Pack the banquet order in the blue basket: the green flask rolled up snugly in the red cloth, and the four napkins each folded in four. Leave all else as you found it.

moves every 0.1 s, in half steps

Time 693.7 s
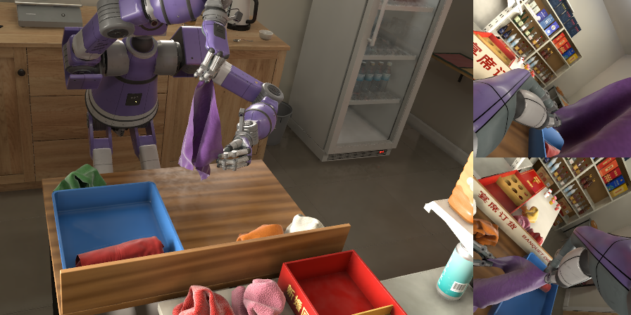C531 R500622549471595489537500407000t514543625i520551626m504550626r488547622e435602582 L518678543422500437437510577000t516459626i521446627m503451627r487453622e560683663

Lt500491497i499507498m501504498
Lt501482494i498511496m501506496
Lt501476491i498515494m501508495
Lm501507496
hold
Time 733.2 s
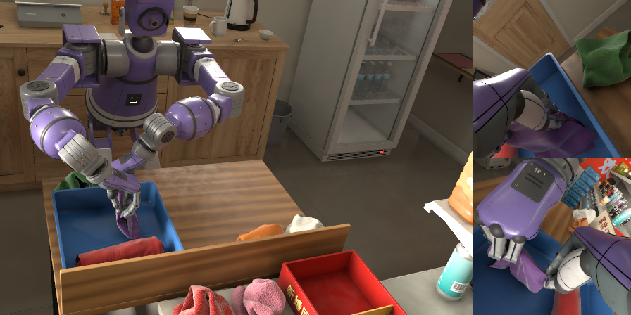C531 R458703504504600502593495537000t514535625i519549625m504550626r487547622e392657550 L452709528508599493593495537000t515462626i522450625m504452626r488453622e519656594

R477520490501500496500 L480520493502500494500
R478522492502500494500 L482520493502500494500
R481520491502500494500 L482518493502500494500
R480522493502500494500 L481520494502500494500
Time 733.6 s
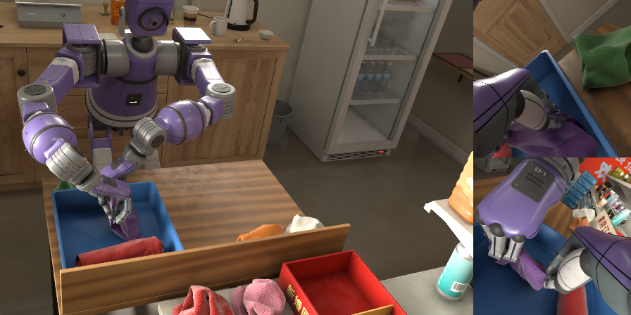C531 R453708503508600503592491537000t514535625i519549625m504550626r487547622e390660550 L448714526512599495592491537000t515462626i522450625m504452626r488453622e513658591

R481522491502500494500 L484518494502500494500
R482522493502500494500 L487518494502500494500
R484522494502500494500 L487516494502500494500
R484520494502500494500 L488516495502500494500
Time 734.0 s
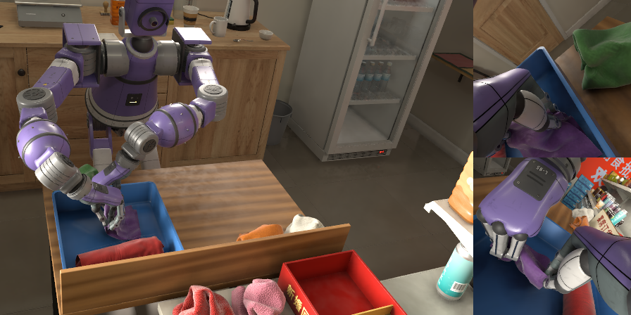C531 R450712501513599505592487537000t514535625i519549625m504550626r487547622e390663551 L445717525516599497592487537000t515462626i522450625m504452626r488453622e507659589

R487520494502500494500 L490516496501500493500
R488522495502500494500 L491516498e481516497
R488522495501500496500 L493514496501500496500
R488522495501500496500 L493514496502500494500
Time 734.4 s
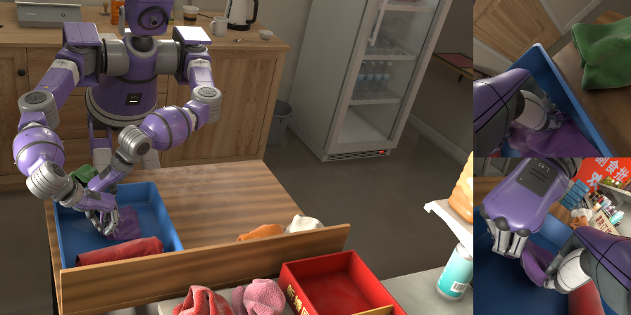C531 R447716500516598506591483537000t514535625i519549625m504550626r487547622e391666551 L443720524519598498591483537000t515462626i522450625m504452626r488452622e502661589

R488520495501500496500 L491512498502500494500
R487516494501500496500 L491508498501500496500
R487514494 L493504496
R487514494501500498500 L490504496
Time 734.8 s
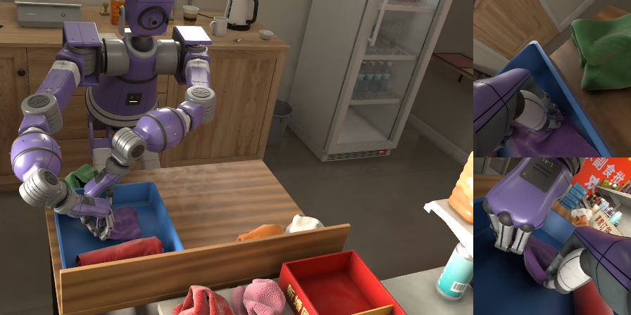C531 R445720499519598507591479537000t514535625i519549625m504550626r487547622e393668551 L442722524522597499591479536000t515462626i522450625m504452626r488452622e498662588

R484512494 L488502495r500501500
R487510494 L488502495
R490506496 L493500496
hold
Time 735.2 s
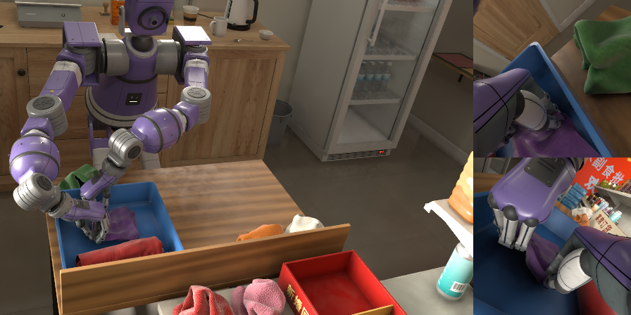C531 R442722498520598508591479537000t514535625i519549625m504550626r487547622e396668551 L439723523522597500591479536000t515462626i522450625m504452626r487452622e495662588

hold
hold
L500500500t502480493i498507497m501505497r500499500
Lt501493497i499496500m500494499r499492500
L496500499t501509498i499484500m500482499r500482500
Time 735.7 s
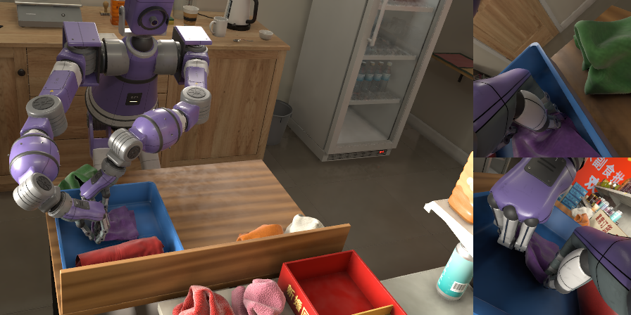C531 R442722498520598508591479537000t514535625i519549625m504550626r487547622e396668551 L439723523522597500591479536000t514462626i521450625m504450626r487449622e495662588

L494500498t501515499i500480500m500480499r500481499
L490498496t501517500i500487498m500485500
L490498496t500509500i500491499r500493499
L488496495
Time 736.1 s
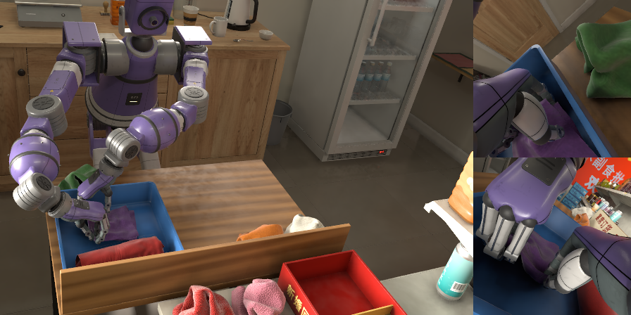C531 R442722498520598508591479537000t514535625i519549625m504550626r487547622e396668551 L437722522522597499591479536031t515477624i521432625m504430625r487430621e493662588

L488496495
L488492495
L487490494
L485488493
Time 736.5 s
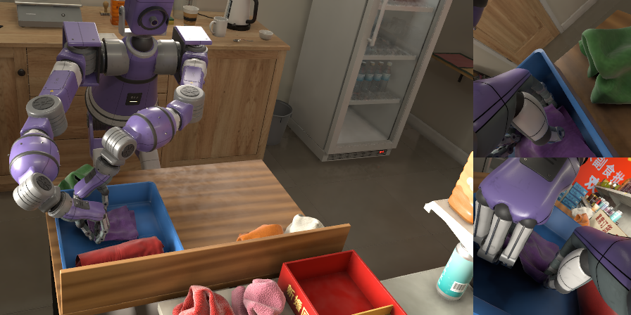C531 R442722498520598508591479537000t514535625i519549625m504550626r487547622e396668551 L435721521522597499591479536033t515477624i521429625m504429625r487429621e489662587

L484488494
L484484494
L484480494
L484476494
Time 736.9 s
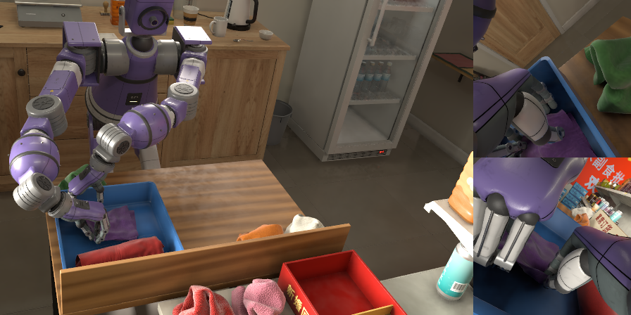C531 R442722498520598508591479537000t514535625i519549625m504550626r487547622e396668551 L432718520522597499591479536033t515477624i521429625m504429625r487429621e484660587

L487474494
L490470496
L494464498
L498458499
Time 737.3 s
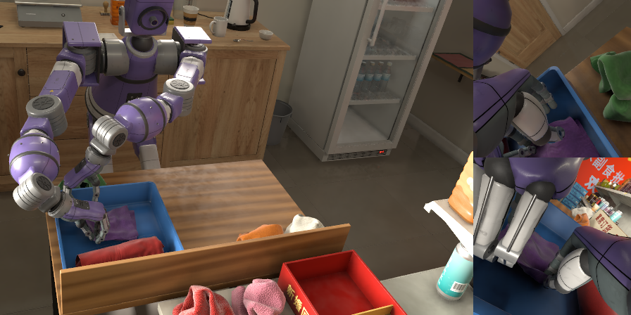C531 R442722498520598508591479537000t514535625i519549625m504550626r487547622e396668551 L430712519522597499591480536033t515477624i521429625m504429625r487429621e481657587

L503458500
L504470501
hold
hold
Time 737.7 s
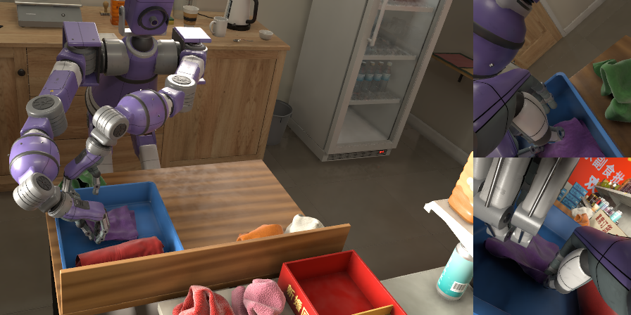C531 R442722498520598508591479537000t514535625i519549625m504550626r487547622e396668551 L430705519522597499591480536033t515477624i521429625m504429625r487429621e482654587

hold
hold
Rt503522492 L502496501
Rt503516495i501495498m500498498r500504500 L504494501
R498500499t502504498i502509502m500508500r500507499 L506490502
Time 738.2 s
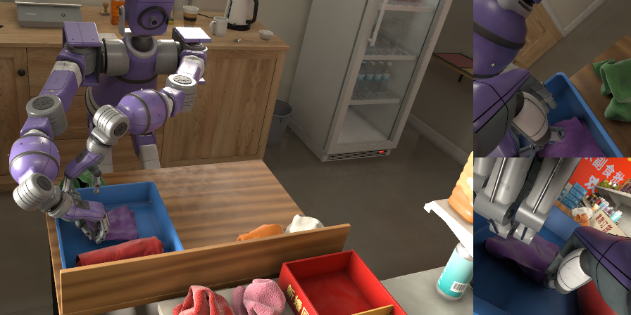C531 R442722498520598508591479537000t514535625i520549625m504551625r487549622e396668551 L431705519522597499591479536033t515477624i521429625m504429625r487429621e483654587

R497500497t501495499i501514501m500513500r499519502 L506490502
R495498496t501493499i500516500m500513500r500514500 L506490502
R494496498i500512499 L506492502
R491492498i500505499m500503500 L506492502
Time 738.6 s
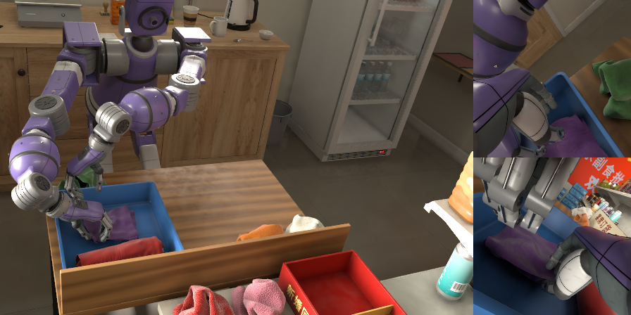C531 R441721498520598508591479537020t515529624i521565625m504564625r487564622e398668551 L432703520522597499591479536033t515477624i521429625m504429625r487429621e485653587

R491490498 L506492502e508488499
R494486498 L506490502
R498482499 L506490502
R501476498 L506490502
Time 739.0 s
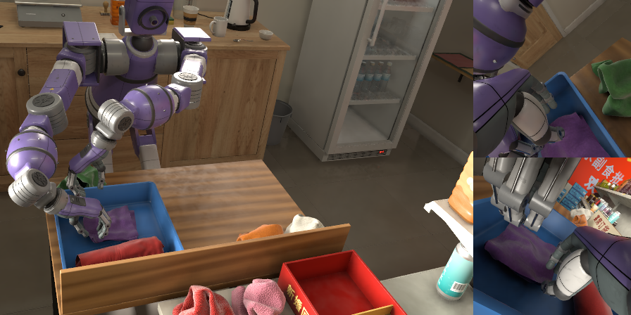C531 R440718497520598508591479537020t515529624i521564625m504565625r487565621e396667551 L433701520522597499591479536033t515477624i521429625m504429625r487429621e487651587

R505468497 L504492501
R511458499 L506492502
R517450502 L506492502
R520446504 L506490502
